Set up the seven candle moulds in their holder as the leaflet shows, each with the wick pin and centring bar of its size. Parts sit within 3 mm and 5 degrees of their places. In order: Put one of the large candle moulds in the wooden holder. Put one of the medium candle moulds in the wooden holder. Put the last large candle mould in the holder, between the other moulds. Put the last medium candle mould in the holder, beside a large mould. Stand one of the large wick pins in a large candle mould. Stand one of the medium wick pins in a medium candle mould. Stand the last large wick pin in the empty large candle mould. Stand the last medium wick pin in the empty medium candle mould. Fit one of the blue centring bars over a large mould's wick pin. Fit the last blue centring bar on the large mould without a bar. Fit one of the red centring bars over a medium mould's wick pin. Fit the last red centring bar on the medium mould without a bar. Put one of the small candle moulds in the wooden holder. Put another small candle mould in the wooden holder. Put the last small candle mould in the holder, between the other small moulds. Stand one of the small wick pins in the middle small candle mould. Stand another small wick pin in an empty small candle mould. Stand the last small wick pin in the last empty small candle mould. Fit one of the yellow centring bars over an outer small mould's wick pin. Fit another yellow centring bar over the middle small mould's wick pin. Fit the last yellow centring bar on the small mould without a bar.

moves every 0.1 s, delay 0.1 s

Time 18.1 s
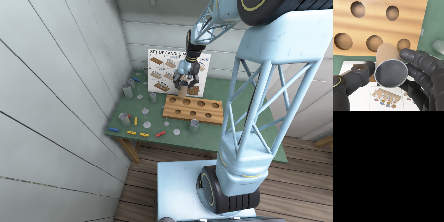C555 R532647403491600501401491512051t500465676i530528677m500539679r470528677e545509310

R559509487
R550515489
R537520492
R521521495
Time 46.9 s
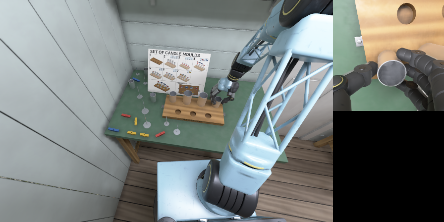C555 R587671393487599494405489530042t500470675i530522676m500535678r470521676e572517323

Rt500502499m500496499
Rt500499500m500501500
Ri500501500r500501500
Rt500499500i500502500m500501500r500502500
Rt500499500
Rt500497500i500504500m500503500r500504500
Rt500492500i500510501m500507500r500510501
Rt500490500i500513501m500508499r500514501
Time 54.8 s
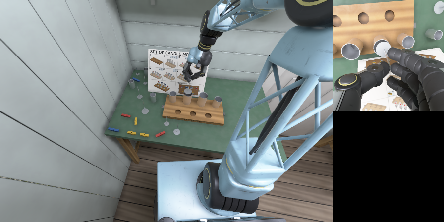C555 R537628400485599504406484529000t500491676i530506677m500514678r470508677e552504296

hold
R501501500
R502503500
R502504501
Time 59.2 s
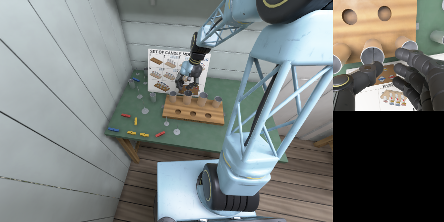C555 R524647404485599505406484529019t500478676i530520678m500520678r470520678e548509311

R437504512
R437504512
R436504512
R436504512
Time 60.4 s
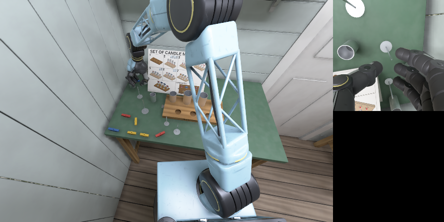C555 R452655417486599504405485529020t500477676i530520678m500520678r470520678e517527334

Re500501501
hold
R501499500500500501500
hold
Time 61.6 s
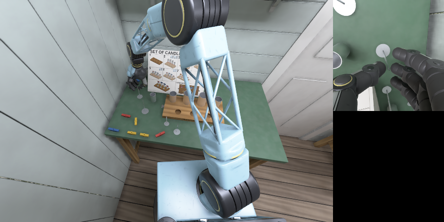C555 R451665418485599504406484529006t500484676i530515678m500513679r470514678e516530338

Rt500503500i500495500m500498499r500495500
Rt500500499i500495500r500495500
Rt500504498i500500499m500496498r500500499
R500499500t500506497i500500499m500494498r500500499
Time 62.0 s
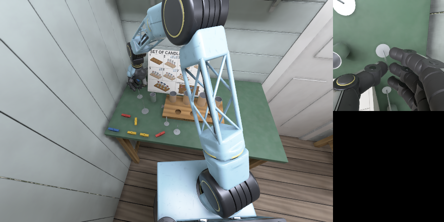C555 R451665419485599505406484529002t500486676i530508678m500511679r470508678e516530338

R501495500i500500499r500500499
R501489499t500506498
R505480499
R510472498m500494498
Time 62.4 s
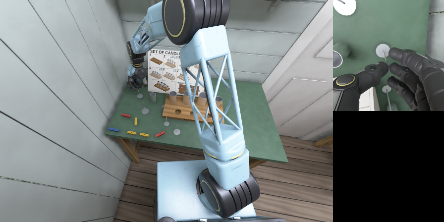C555 R451662418485599505406484529000t500488675i530509677m500511679r470508677e517528336

R519466496m500493498
R527464493
R538465490
R548469489
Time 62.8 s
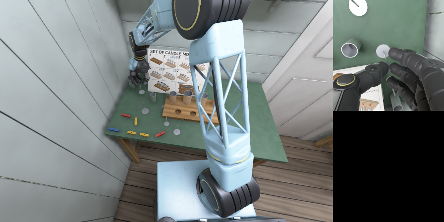C555 R460648416485599505406484529000t500488676i530508677m500511679r470508677e526520327

R558476487
R563483486
R564488486e523483472
R562491486
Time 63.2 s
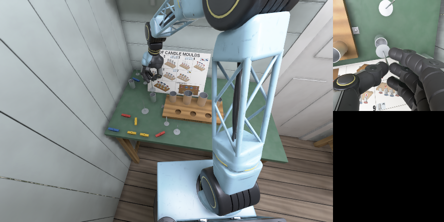C555 R484639411484599505406483529000t500488676i530508677m500511679r470508677e537511315

R555495487
R548497490
R536499493
R526501494
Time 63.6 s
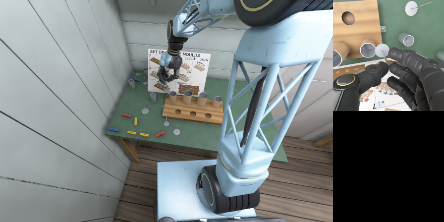C555 R504637406484599505406483529000t500488676i530508677m500511679r470508677e543508308

R515502496500500499500
R508503498
hold
R501501500
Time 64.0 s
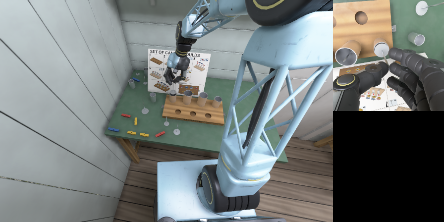C555 R512638404484599505406484529000t500488676i530508677m500511679r470508677e545507306

hold
hold
R500502501
R500503501
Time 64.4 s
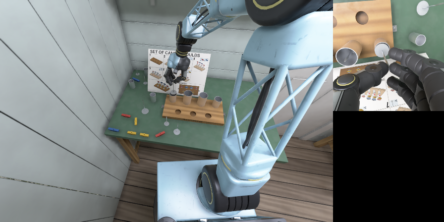C555 R512638404485599505406484529000t500488676i530508677m500511679r470508677e545507306

R501504501
R501504500m500492497
R501504500
R500504501
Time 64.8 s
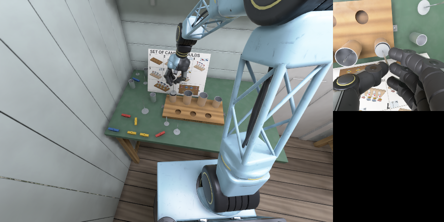C555 R512640405485599505406484529000t500488676i530508677m500511679r470508677e545508308

R500506500
R500510500
R500518500
R500526500
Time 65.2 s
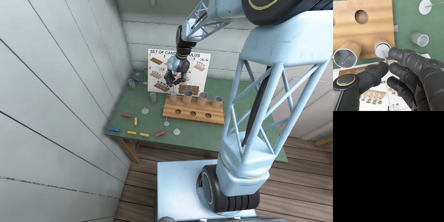C555 R512642405485599505406484529000t500488676i530508677m500511679r470508677e545508309

R500533499
R500535500
R500530500
R500522500
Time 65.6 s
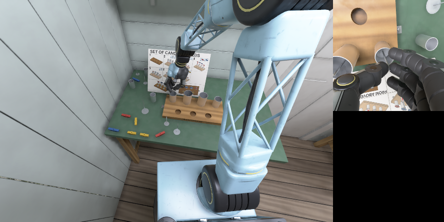C555 R512657405485599505406484529000t500488676i530508677m500511679r470508677e544513319

R501511499
hold
hold
hold
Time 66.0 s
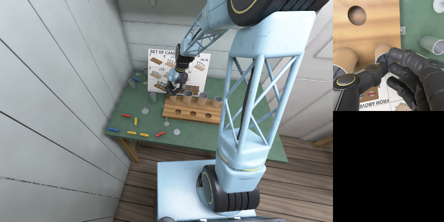C555 R512661405485599505406484529000t500488676i530508677m500511679r470508677e544513320

Rt500502499m500496498
Rt500499500m500499500
Ri500501500m500501500r500501500
hold
Rt500499500i500502500m500501500r500502500
Ri500502500m500501500r500502500
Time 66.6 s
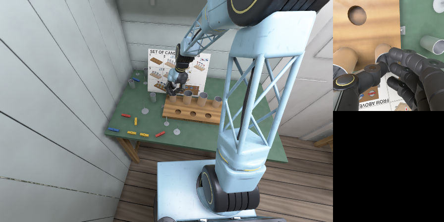C555 R512661405485599505406484529002t500487676i530509677m500512680r470509677e544513320

Rt500495499i500506500m500505499r500506500
Rt500494500i500506501m500506499r500506501
Rt500495500i500506501m500504499r500506501
hold
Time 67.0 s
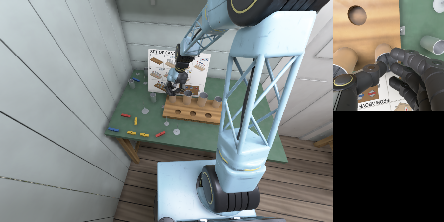C555 R512661405485599505406484529011t500483676i530514677m500517679r470514677e544513320

hold
hold
R499489500t500499500i500502500m500501500r500502500
R496478499t500496500i500504500m500503500r500504500
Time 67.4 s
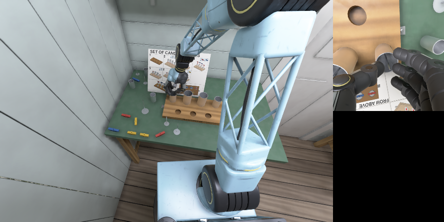C555 R512661405485599505406484529013t500481676i530517678m500517678r470516678e544513320

R485474494
R472479488t500497500
R456488481
R444494476
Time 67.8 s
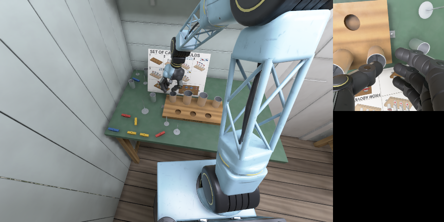C555 R501651400485599505406484529019t500477676i530520678m500520678r470520678e541510312

R439498475
R438499475
R442499475
R448500477
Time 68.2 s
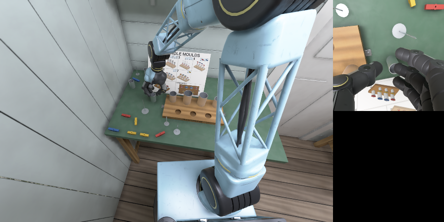C555 R476651390485599505406485529020t500477676i530520678m500520679r470520678e533509309

R461503484
R475504490
R488503495
hold
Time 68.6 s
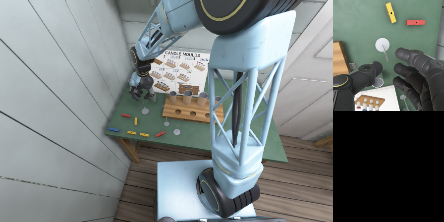C555 R464652385485599505406485529020t500477676i530520678m500520679r470520678e528510309

hold
hold
R501509501t500504500i500497500m500495500r500497500
R501517502t500505500i500495500m500494500r500495500
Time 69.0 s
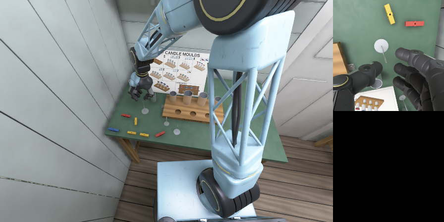C555 R464653385485599505406484529019t500478676i530520678m500520679r470520678e528511311

R501522502t500505500
R500519500t500505500i500495500m500494499r500495500
R501511499t500505500i500495500m500494500r500495500
Rt500505500i500495500m500494500r500495500
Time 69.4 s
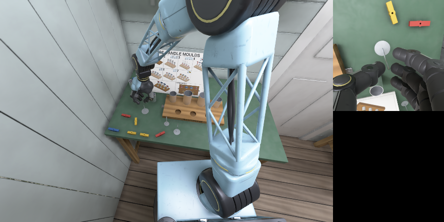C555 R464660385485599505406484529007t500483676i530515678m500513678r470515678e526513314

Rt500505500i500495500m500495500r500495500
R500500500t500505500i500495500m500496500r500495500
Rt500501500i500499500m500498499r500499500
Rt500503498i500499499m500496498r500499499
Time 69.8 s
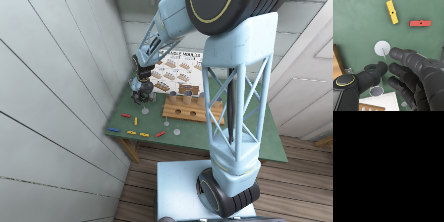C555 R464660385485599505406484529000t500487676i530509678m500510679r470509678e526513315

Rt500505497i500499499m500494497r500499499
R502497499m500495498
R505492499t500506498i500498500m500494498r500498500
R512486498
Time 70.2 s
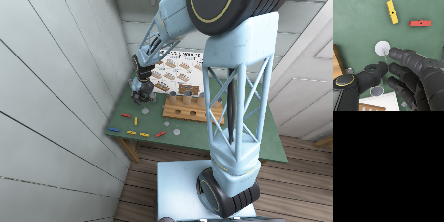C555 R465660385485599505406484529000t500487675i530509677m500510679r470508677e526513314

R520482497
R530478495m500493497
R538474493
R547474492
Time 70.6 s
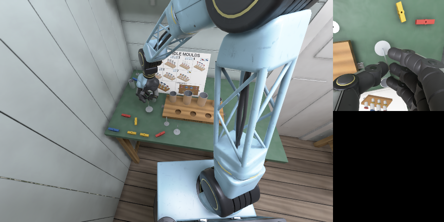C555 R474652383485599505406484529000t500488676i530507677m500510679r470507677e532509308

R554475492
R558476494
R560476496
R560478499
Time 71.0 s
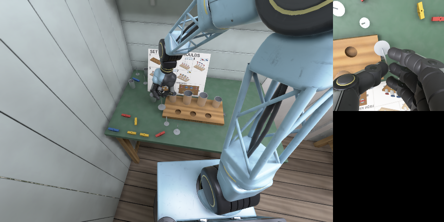C555 R500640380484599506406483529000t500488676i530507677m500510679r470507677e544502290

R559479502
R559478507
R559478512
R559479516
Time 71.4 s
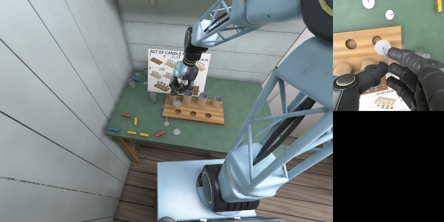C555 R521632382484599505406483529000t500488676i530507677m500510679r470507677e548501283

R558480519
R556483521
R552489522
R546496521
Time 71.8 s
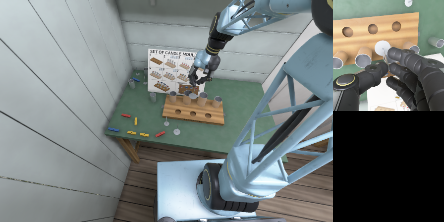C555 R548624391484599505406483529000t500488676i530507677m500510679r470507677e552501286

R538502517
R528507512
R520509509
R511509505
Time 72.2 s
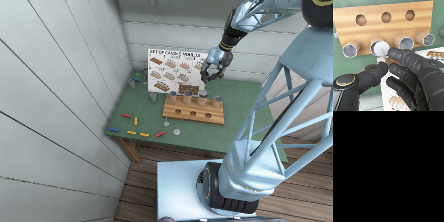C555 R560626396484599505406483529000t500488676i530507677m500510679r470507677e555503293

R504507502
R501504500
hold
hold
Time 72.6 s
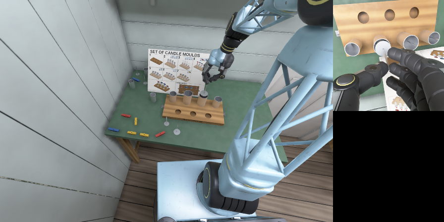C555 R562628397484599505406484529000t500488676i530507677m500510679r470507677e555503294

hold
R499501500
R499503500
R499504500
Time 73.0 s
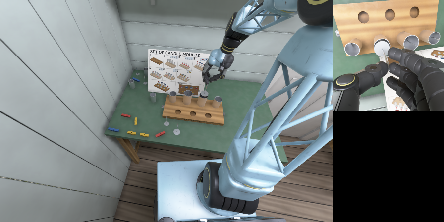C555 R561629397484599505406484529000t500488676i530507677m500510679r470507677e555504295

R500504501
R500504501
R500504500
R499506500
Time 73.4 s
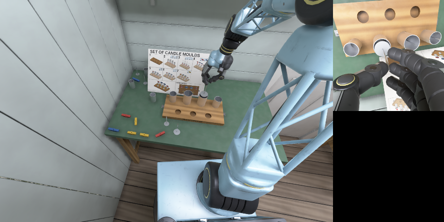C555 R561631397484599505406484529000t500488676i530507677m500510679r470507677e555504296

R500508500
R500515500
R500521500e498503512
R500529500
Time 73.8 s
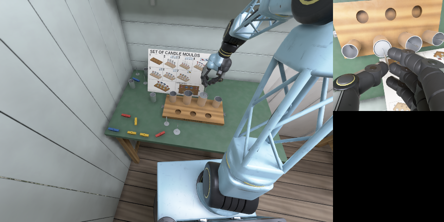C555 R561637397484599505406484529000t500488676i530507677m500510679r470507677e555505299

R500534500
R501535499
R500533500
R499527500
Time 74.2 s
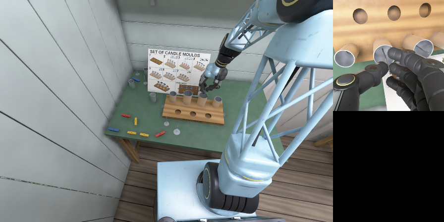C555 R561651397484599505406484529000t500488676i530507677m500510679r470507677e556508308

R500519500
R501509499
hold
hold
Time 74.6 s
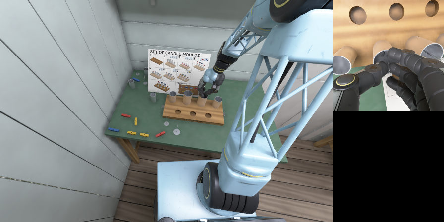C555 R561656397484599505406484529000t500488676i530507677m500510679r470507677e557509311

hold
R500500500m500492497
Rt500504499m500494498
Rt500501500m500498500
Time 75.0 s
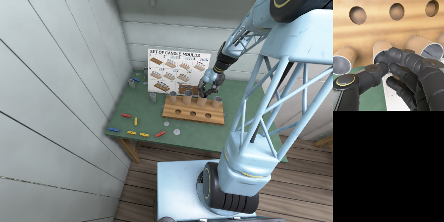C555 R561656397485599505406484529000t500488676i530507677m500510679r470507677e557509311

Rt500499500m500501500
Ri500501500r500501500
Ri500502500m500501499r500502500
Rt500499499
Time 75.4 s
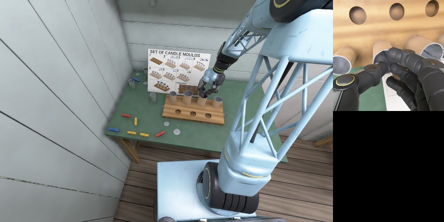C555 R561656397485599505406484529002t500486676i530507677m500512679r470507677e557509311

Rt500496500i500504500m500503500r500504500
Rt500494500i500508500m500506500r500508500
Rt500494500
Rt500497500m500503499
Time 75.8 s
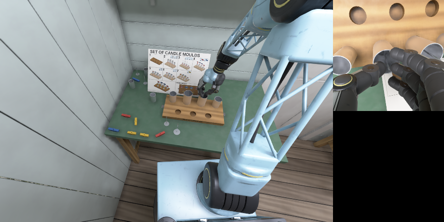C555 R561656397485599505406484529011t500482676i530514677m500516679r470514677e557509311

Ri500503501r500503501
hold
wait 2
R500492500
R499484498t500498500i500502500m500502500r500502500
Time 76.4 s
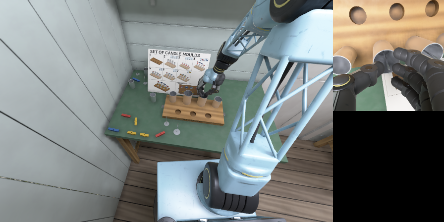C555 R561656397484599505406484529013t500481676i530517678m500517678r470517678e557509310

R493483492500499500500t500497500i500504500m500504500r500504500
R486489483499498500500
R476494472498495500500i500502500
R468497463498493501500
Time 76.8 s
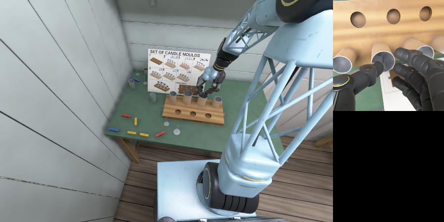C555 R557650392484599504405484527019t500478676i530520678m500520678r470520678e554506302

R463500457497492501500t500499500
R461502454497491501500
R460503454497490500500
R460502453496490500500
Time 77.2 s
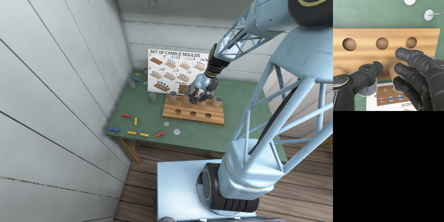C555 R542651374484599499403484516020t500477676i530520678m500521678r470521678e551502290

R461502453496490501500
R461503454496490501500
R464506457497491501500
R468509464497493500500
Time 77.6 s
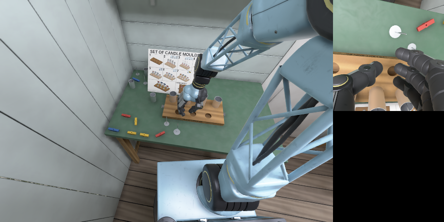C555 R525652354484598492401485502020t500477676i530520678m500521678r470521678e548500280

R478512475498496500500
R488513486499497501500
R495509494
hold
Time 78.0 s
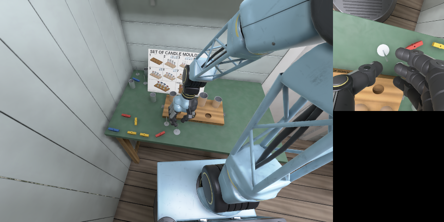C555 R518657345485598490401485497020t500477676i530520678m500521678r470521678e547501280

hold
hold
R500509501t500502500i500498500m500499500r500498500
R500517501t500505500i500494500m500495500r500494500
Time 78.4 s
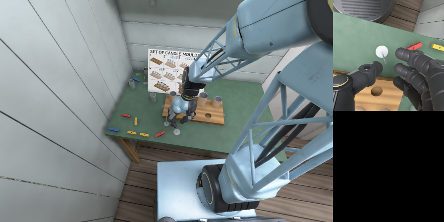C555 R517657345484598490401484497020t500477676i530520678m500521678r470521678e547501282

R500521501
R500518500t500505500i500494500m500495500r500494500
R500511500t500505500i500494500m500495500r500494500
Rt500505500i500494500m500495500r500494500
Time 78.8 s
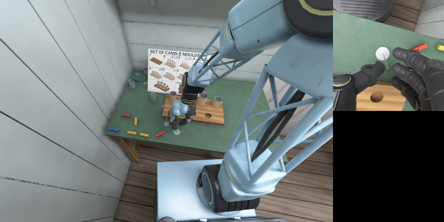C555 R517665345485598489401484497011t500482676i530515678m500516678r470515678e546502289

R500500500500500500500t500505500i500494500m500495500r500494500
Rt500505500i500495500m500495500r500495500
Rt500505500m500495500
Rt500502499i500499499m500499499r500499499
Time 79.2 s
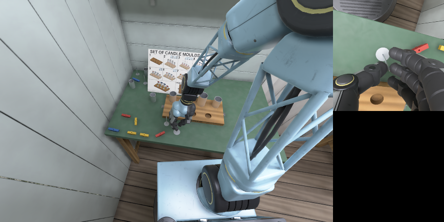C555 R517666345485598489401484497002t500487676i530508679m500512678r470509679e546502290

R501499500t500504498i500498499m500497499r500498499
R502496501t500505497m500496498
R505492503500501500500i500498499r500498499
R511486507500502500500t500505498i500498499m500494498r500498499
